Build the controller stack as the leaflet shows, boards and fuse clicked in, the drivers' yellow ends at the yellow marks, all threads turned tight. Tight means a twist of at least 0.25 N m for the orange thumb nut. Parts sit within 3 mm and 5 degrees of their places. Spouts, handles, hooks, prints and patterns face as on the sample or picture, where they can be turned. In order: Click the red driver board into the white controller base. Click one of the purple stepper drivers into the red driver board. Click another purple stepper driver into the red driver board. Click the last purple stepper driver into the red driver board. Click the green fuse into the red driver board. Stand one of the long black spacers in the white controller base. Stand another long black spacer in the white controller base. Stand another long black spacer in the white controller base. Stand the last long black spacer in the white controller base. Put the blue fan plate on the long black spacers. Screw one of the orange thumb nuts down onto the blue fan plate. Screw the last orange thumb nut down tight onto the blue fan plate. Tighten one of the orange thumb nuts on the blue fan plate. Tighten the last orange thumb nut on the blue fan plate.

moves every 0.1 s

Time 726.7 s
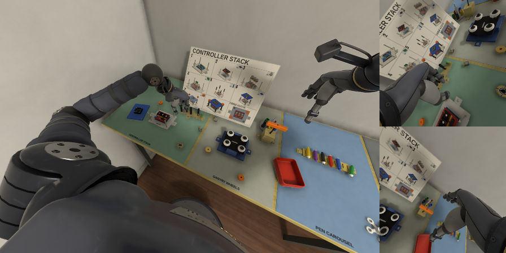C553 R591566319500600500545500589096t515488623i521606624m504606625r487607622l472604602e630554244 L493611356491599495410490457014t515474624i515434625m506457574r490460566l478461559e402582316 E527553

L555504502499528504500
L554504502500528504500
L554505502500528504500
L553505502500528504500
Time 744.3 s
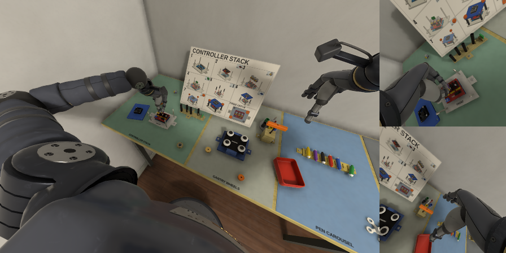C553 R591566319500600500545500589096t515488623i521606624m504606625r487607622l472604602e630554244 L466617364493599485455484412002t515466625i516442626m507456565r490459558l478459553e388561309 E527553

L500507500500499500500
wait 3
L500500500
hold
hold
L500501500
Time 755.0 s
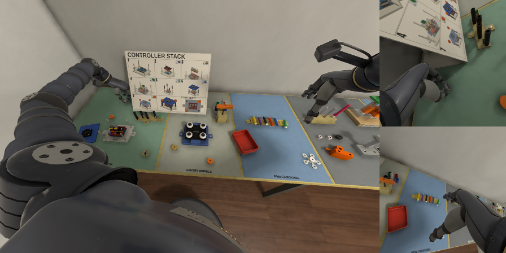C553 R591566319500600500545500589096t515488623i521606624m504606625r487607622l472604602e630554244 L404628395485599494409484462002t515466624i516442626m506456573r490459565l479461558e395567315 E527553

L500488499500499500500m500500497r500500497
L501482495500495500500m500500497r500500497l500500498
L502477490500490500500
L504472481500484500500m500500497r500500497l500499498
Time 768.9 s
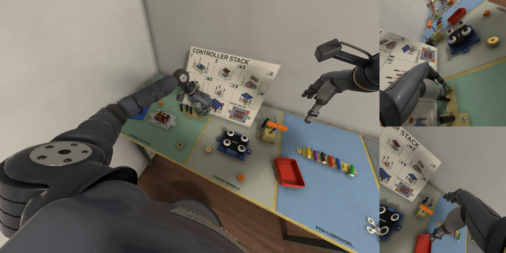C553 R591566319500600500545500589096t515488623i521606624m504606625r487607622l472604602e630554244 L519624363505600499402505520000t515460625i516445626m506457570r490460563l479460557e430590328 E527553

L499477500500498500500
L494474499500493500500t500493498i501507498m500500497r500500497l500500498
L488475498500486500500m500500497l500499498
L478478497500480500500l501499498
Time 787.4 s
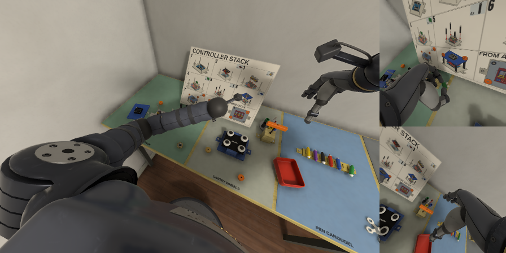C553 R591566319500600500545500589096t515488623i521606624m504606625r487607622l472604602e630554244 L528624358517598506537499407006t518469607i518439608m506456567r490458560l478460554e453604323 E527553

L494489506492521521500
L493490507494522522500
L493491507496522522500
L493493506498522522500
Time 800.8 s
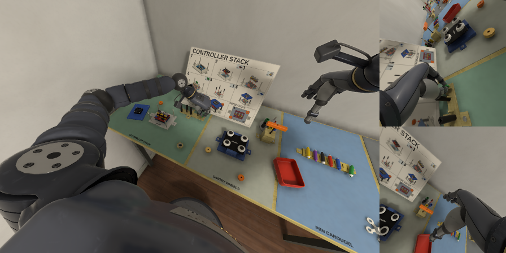C553 R591566319500600500545500589096t515488623i521606624m504606625r487607622l472604602e630554244 L519626363509599512403506525000t515460625i516444626m506457572r490460564l479461558e421576332 E527553

Lm500500497r500500497l501500498
Lm500500497l500500498
Lm500500497r500500497l500500498
L499499500
L499498500m500500497r500499498l500499498
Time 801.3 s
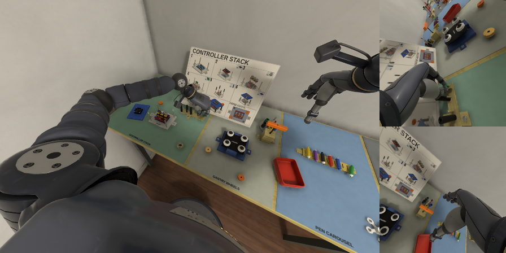C553 R591566319500600500545500589096t515488623i521606624m504606625r487607622l472604602e630554244 L519626363509599512403506525000t515460625i516444626m506456568r490460560l479461555e421576332 E527553

L499497500
L500495500
L501492500t502491497m500499498r500499498l500499499
L501487500500499500500
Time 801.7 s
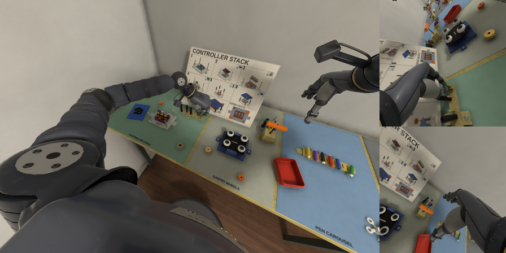C553 R591566319500600500545500589096t515488623i521606624m504606625r487607622l472604602e630554244 L519624363509599512403506525000t515460625i516444626m506456566r490459559l479460553e421575332 E527553

L499479499500498500500
L494475499500492500500
L487474498500485500500e481483496
L478477497500479500500e471481490
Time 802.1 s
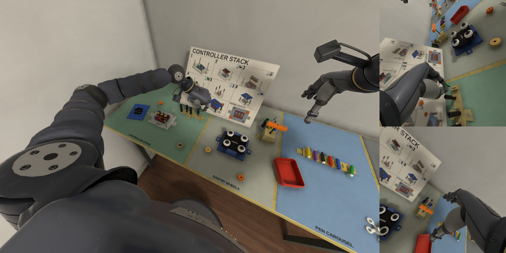C553 R591566319500600500545500589096t515488623i521606624m504606625r487607622l472604602e630554244 L516614363507599513401506513000t516459625i516444626m506455564r490458557l478459553e417570331 E527553

L468483495499474500500
L461490494499471500500
L458495494500470500500
L457498494500470500500
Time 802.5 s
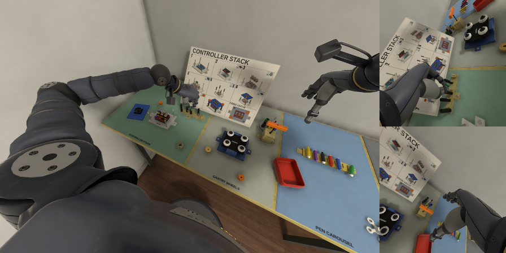C553 R591566319500600500545500589096t515488623i521606624m504606625r487607622l472604602e630554244 L501609361502599515404506473000t516459625i516444626m506455564r490458557l478459553e401563322 E527553

L458500494499470500500
L458502494499469501500
L458503495499469501500
L459504495500471500500
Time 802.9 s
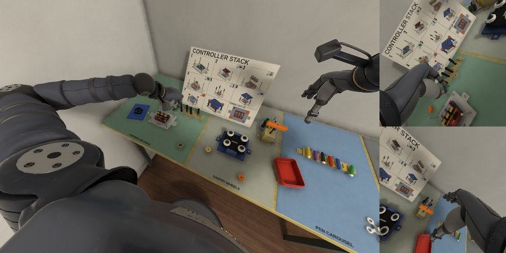C553 R591566319500600500545500589096t515488623i521606624m504606625r487607622l472604602e630554244 L482610358495599513425505434000t516459625i516444626m506455564r490458557l478459553e390558311 E527553

L462507495500472500500
L468510496500476500500
L477513497500483500500
L486514498499490501500
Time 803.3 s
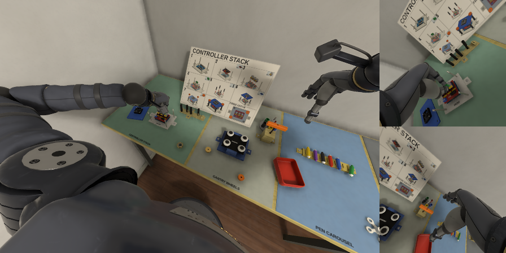C553 R591566319500600500545500589096t515488623i521606624m504606625r487607622l472604602e630554244 L469613356491599512451506413000t516459625i516444626m506455564r490458557l478459553e385553305 E527553

L493514499499495501500
L498511500
hold
hold
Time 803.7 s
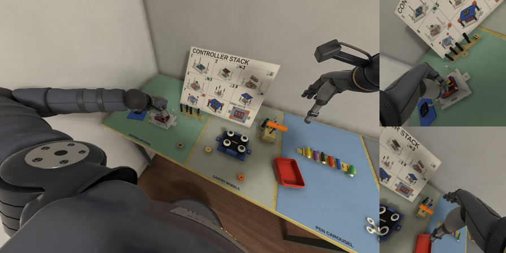C553 R591566319500600500545500589096t515488623i521606624m504606625r487607622l472604602e630554244 L467618356490599510455505411000t516459625i516444626m506455564r490458557l478459553e385554305 E527553

hold
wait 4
L499500499
L499500499501499499500
L499501499501498498500
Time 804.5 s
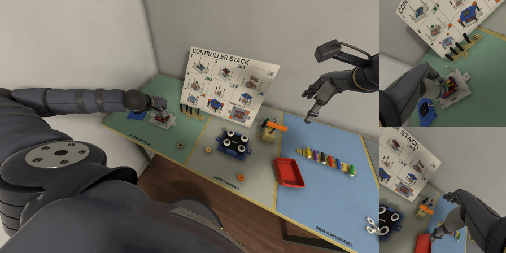C553 R591566319500600500545500589096t515488623i521606624m504606625r487607622l472604602e630554244 L467618356491599511456506410000t516459625i516444626m506455564r490458557l478459553e384554304 E527553

L499502498501498498500
L498502498502497498500
L499502499502497498500
L499502500501498498500
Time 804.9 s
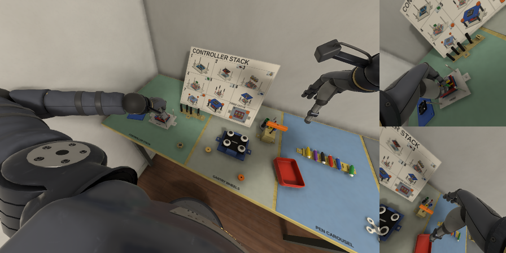C553 R591566319500600500545500589096t515488623i521606624m504606625r487607622l472604602e630554244 L466619355493599513460509409000t516459625i516444626m506455564r490458557l478459553e384554304 E527553

L500502500
hold
hold
hold
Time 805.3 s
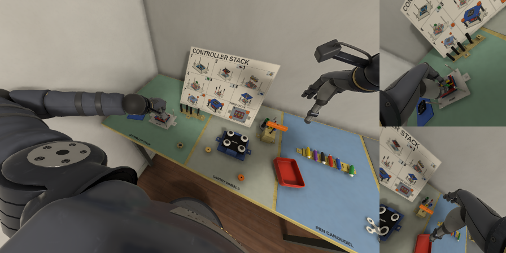C553 R591566319500600500545500589096t515488623i521606624m504606625r487607622l472604602e630554244 L466619355494599513460509409000t516459625i516444626m506455564r490458557l478459553e384553303 E527553

hold
hold
L500501500502499500500t501483494i503517494m500500501r499499501
L500503499503499499500t502473488i505527488
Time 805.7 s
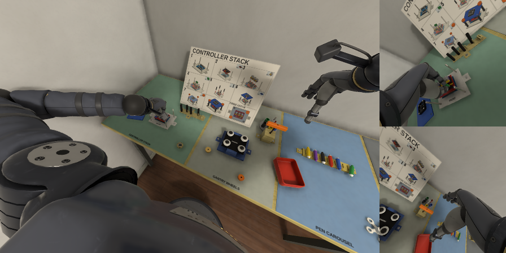C553 R591566319500600500545500589096t515488623i521606624m504606625r487607622l472604602e630554244 L466619356494599514460510409000t516459625i516444626m506455564r490458558l478459553e384554303 E527553

L499507498507498496500t504466482i507533482m500501500r500499500
L497511497511497494500i507533481m500500499r500499499l500500499
L496514496512497494500i507533481m500500498r500499498
L496515497511497495500t508469484
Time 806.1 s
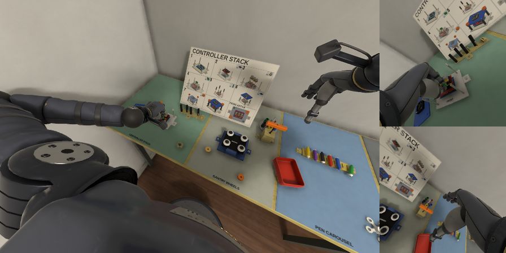C553 R591566319500600500545500589096t515488623i521606624m504606625r487607622l472604602e630554245 L466622355501595530465528411000t512455623i516444626m507455564r490457557l478459552e383553303 E527553

L497514499506498497500
L497513501
hold
hold
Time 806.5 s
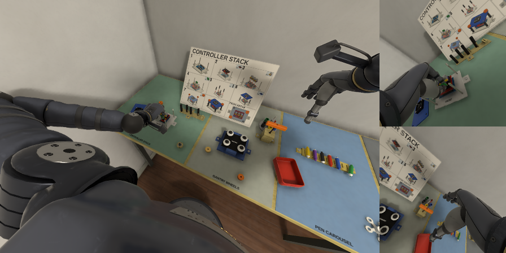C553 R591566319500600500545500589096t515488623i521606624m504606625r487607622l472604602e630554245 L466622355503594534467533412000t512454623i516443626m507455563r490457556l478459552e383554303 E527553

L498506503496501502500t505478489i505527487
L499502504494502503500t502492497i502510497
L500500505493502503500t500501500i500499500
L501498505494501503500t500502500i499498500
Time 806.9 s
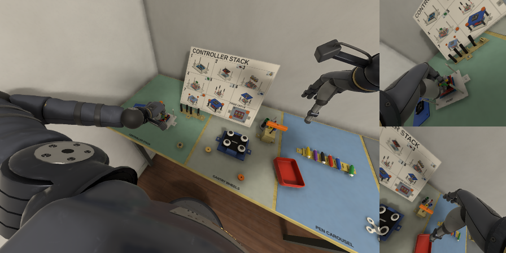C553 R591566319500600500545500589096t515488623i521606624m504606625r487607622l472604602e630554244 L466622355500596527464525410000t512456623i516442626m507455563r490457556l478459552e383553302 E527553

L501499503497501502500t500502500i499497500
hold
hold
hold
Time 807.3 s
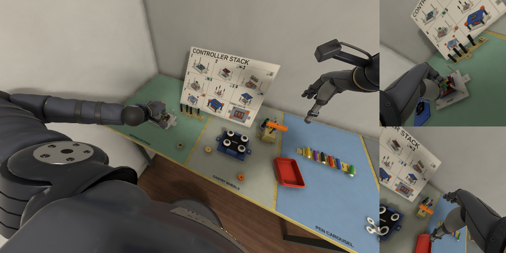C553 R591566319500600500545500589096t515488623i521606624m504606625r487607622l472604602e630554244 L466621355499597526463524410000t511458623i516443626m507455563r490457556l478459552e383553302 E527553

Lt504502501i500499500m500501503r500501502l500501502
Lt504498500i500504499m500501510r500503509l501502507
Lt504495499i501508498m500501507r500502506l501501505
L500500501500496500500t501493498i501507498m500500501r500500501l501500501
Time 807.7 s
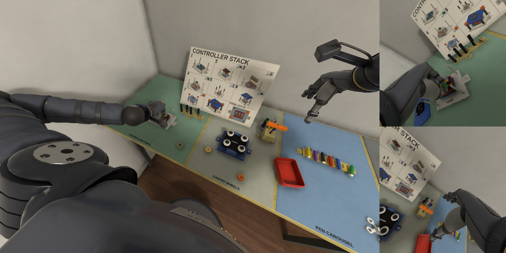C553 R591566319500600500545500589096t515488623i521606624m504606625r487607622l472604602e630554244 L466621355499597526463524410000t514459624i516444625m507457571r490459563l479460557e383553302 E527553

L500500500500491500500r500500497
L501499499500487500500r500500497
L501499500500486500500m500500497r500499497l500499498
L501499500500489500500r500499498l500499498
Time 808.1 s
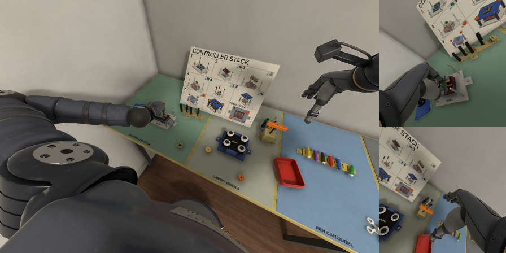C553 R591566319500600500545500589096t515488623i521606624m504606625r487607622l472604602e630554244 L466621355495597525480524405000t513459624i516445625m507456567r490458559l478459554e386558306 E527553

hold
Lt500493497m500499498r500499499l500500499
hold
hold
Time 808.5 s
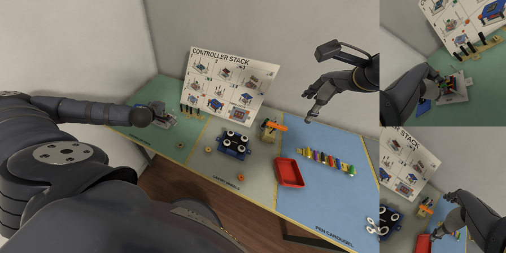C553 R591566319500600500545500589096t515488623i521606624m504606625r487607622l472604602e630554244 L466621355494597525482524404000t513459623i516445625m507455565r490457558l478459553e387559307 E527553

hold
hold
L500501499501506499500
L499501499502510498500
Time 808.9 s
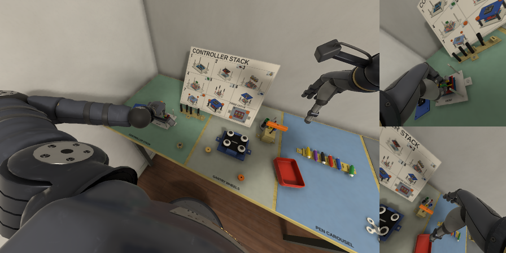C553 R591566319500600500545500589096t515488623i521606624m504606625r487607622l472604602e630554244 L466621355496596526477525406000t513459623i516445625m507455565r490457558l478459553e386558306 E527553

L498501499501508498500
hold
L500502500
hold
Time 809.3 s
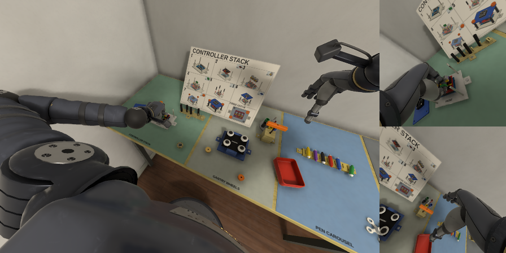C553 R591566319500600500545500589096t515488623i521606624m504606625r487607622l472604602e630554244 L466622355499596527473526407000t512459623i516444625m507455564r490457558l478459553e384556304 E527553

L500502500
L500502500
hold
hold
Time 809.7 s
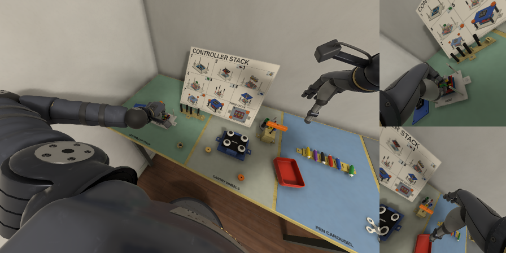C553 R591566319500600500545500589096t515488623i521606624m504606625r487607622l472604602e630554244 L466622355499596527473526407000t512458623i516444625m507455564r490457558l478459553e384556304 E527553

hold
hold
Lt500495499i501506498r500500499
hold
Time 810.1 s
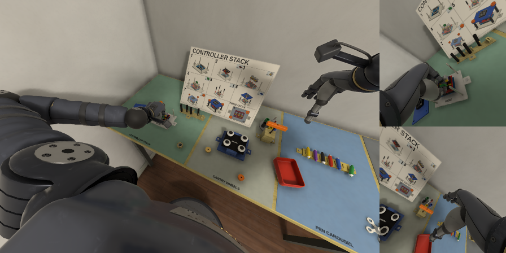C553 R591566319500600500545500589096t515488623i521606624m504606625r487607622l472604602e630554244 L466622355499596527473526407000t512458623i516444625m507455564r490457558l478459553e384556304 E527553

hold
L500501500500497500500
L500501500500495500500
L501501500500493500500
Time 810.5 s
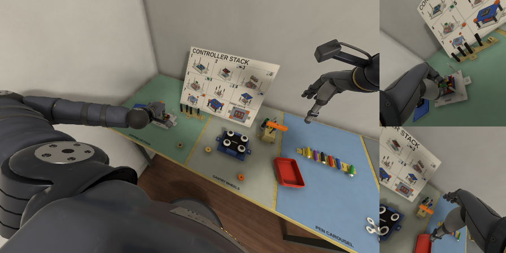C553 R591566319500600500545500589096t515488623i521606624m504606625r487607622l472604602e630554244 L466622355498596527478526406000t511458623i516444625m507455564r490457557l478459552e385557305 E527553

L501501500500493500500
hold
hold
Lt502494498
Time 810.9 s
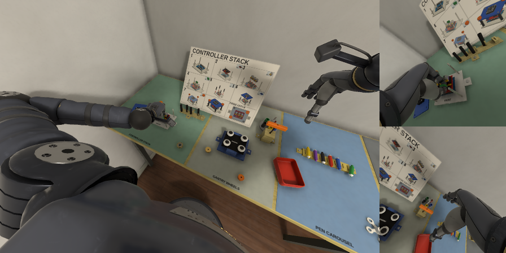C553 R591566319500600500545500589096t515488623i521606624m504606625r487607622l472604602e630554244 L467622355497596527482526405000t511458623i516444625m507455564r490457557l478459552e386559307 E527553

hold
hold
hold
L500501500
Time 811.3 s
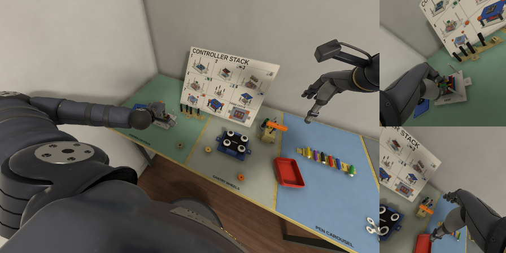C553 R591566319500600500545500589096t515488623i521606624m504606625r487607622l472604602e630554244 L467622355496596527482526405000t511458623i516444625m507455564r490457557l478459552e386559307 E527553

hold
hold
hold
L500499500
hold
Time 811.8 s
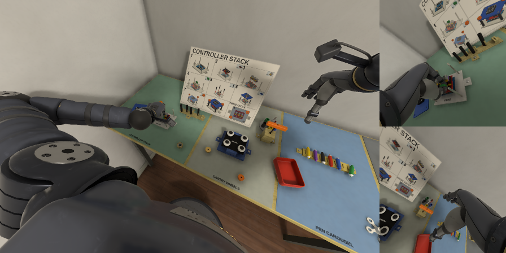C553 R591566319500600500545500589096t515488623i521606624m504606625r487607622l472604602e630554244 L467622355496596527482526405000t511458623i516444625m507455564r490457557l478459552e386559307 E527553

hold
hold
hold
hold
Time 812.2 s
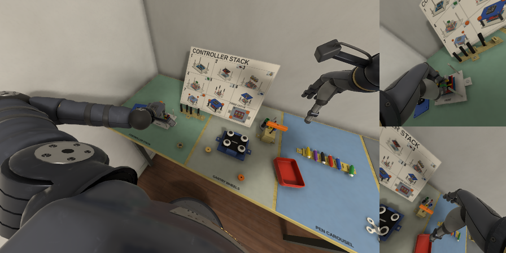C553 R591566319500600500545500589096t515488623i521606624m504606625r487607622l472604602e630554244 L467622355496596527482526405000t511458623i516444625m507455564r490457557l478459552e386559307 E527553

L500500500499496498500
L500499500499493497500
L500499501499492497500
L500500500498492497500
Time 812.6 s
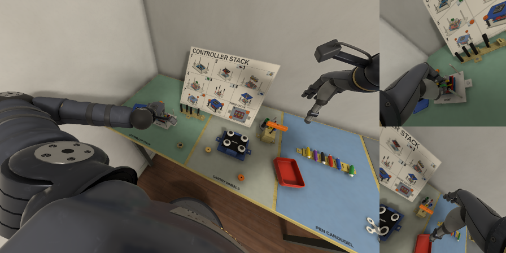C553 R591566319500600500545500589096t515488623i521606624m504606625r487607622l472604602e630554244 L467621355498597525491525404000t511458623i516444625m507455564r490457557l478459552e387560308 E527553

L500501500
L500502500
L500503500
L500503500
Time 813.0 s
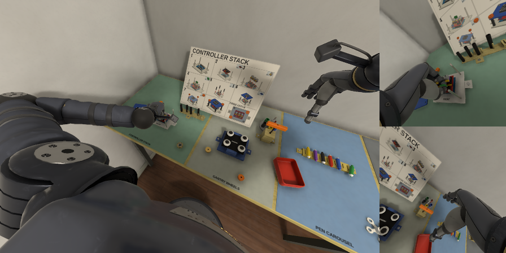C553 R591566319500600500545500589096t515488623i521606624m504606625r487607622l472604602e630554244 L467622355498597524495524403000t511458623i516444625m507455564r490457557l478459552e388561308 E527553

hold
hold
hold
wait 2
L500501500
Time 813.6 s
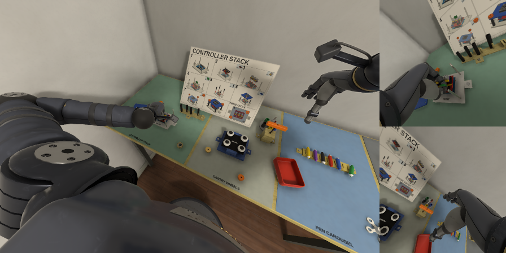C553 R591566319500600500545500589096t515488623i521606624m504606625r487607622l472604602e630554244 L467622355498597524495524403000t511458623i516444625m507455564r490457557l478459552e388561309 E527553

L500500500
hold
L500500500500501500500
hold
